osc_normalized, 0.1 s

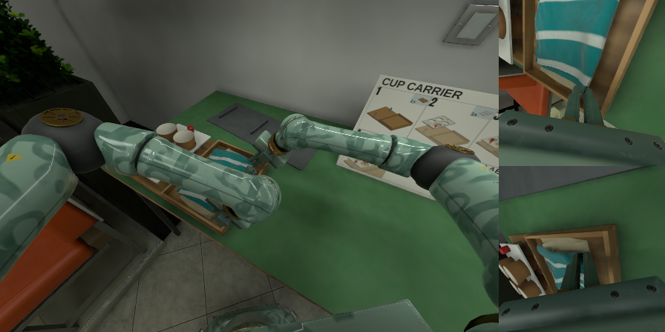R 579 -92 50, 35 45 -82, -52 -64 -57, 8. L 405 44 50, 35 44 -83, -51 -66 -56, 8. Base. Head -9 49. Camera 181 -12 484, 65 -10 -75, -15 -99 0

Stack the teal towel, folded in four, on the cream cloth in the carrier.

[-0.002, -0.003, 0.004, 0.000, 0.000, 0.000, 0.62, -0.002, -0.003, 0.005, 0.000, 0.000, 0.000, 0.61, 0.000, 0.000, 0.000, 0.000, 0.000]
